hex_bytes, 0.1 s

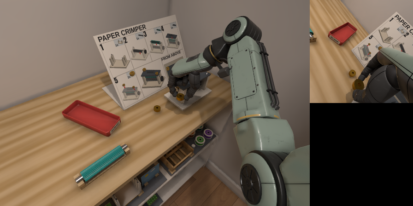R 104 395 458, 1 100 0, -91 0 42, 11, tips 20 36 148, 21 79 150, 8 54 76, -14 51 68. Base. Camera 513, 2 69 72, 100 -2 0

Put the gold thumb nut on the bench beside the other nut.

8818488E6800800800FFF800800800800800800800800800800800800800800800
